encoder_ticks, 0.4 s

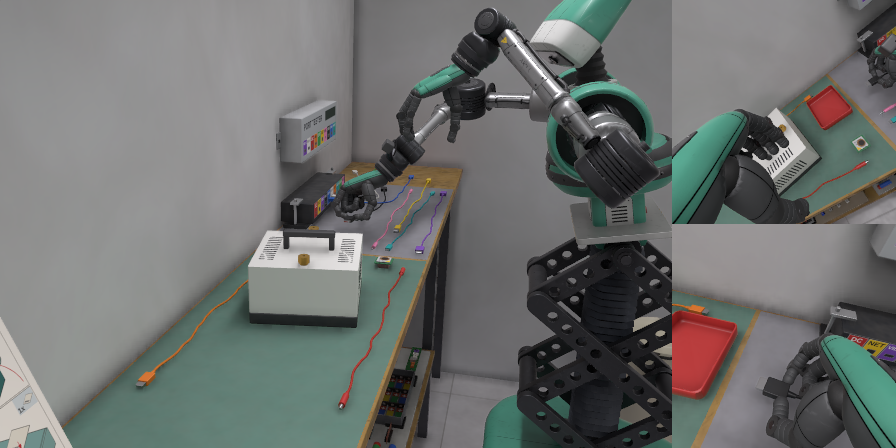R joints 101 17 -105 92 -134 53 -68, 579 108 50, 6 44 -89, 99 -12 1, 7, tips 18 32 106, 18 62 108, 6 45 64, -10 42 57, -22 41 52. L joints -30 84 85 131 94 -96 36, 373 332 308, 0 0 -100, -100 0 0, 61, tips 15 -9 125, 21 -85 126, 4 -85 125, -12 -86 122, -27 -87 110. Torso joints 192. Base. Camera 218 1621 538, 24 -92 -30, -97 -26 1
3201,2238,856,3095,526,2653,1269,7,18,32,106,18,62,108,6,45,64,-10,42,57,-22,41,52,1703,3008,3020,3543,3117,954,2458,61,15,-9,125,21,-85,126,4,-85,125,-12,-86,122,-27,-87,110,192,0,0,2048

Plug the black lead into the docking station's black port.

3212,2247,867,3121,513,2809,1410,0,18,39,103,19,53,104,6,45,63,-10,43,56,-22,42,51,1703,3008,3020,3543,3117,954,2458,61,15,-9,125,21,-84,126,4,-84,125,-12,-86,122,-27,-87,109,192,0,0,2048
